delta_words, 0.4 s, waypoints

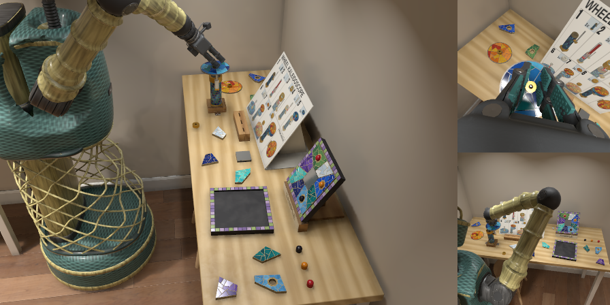R -50 773 1564, 56 77 31, 48 1 -88, 21. Camera 1808, 0 62 78, 100 0 0

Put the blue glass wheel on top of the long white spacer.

R right 4 down 6 tipaway 0 close 21
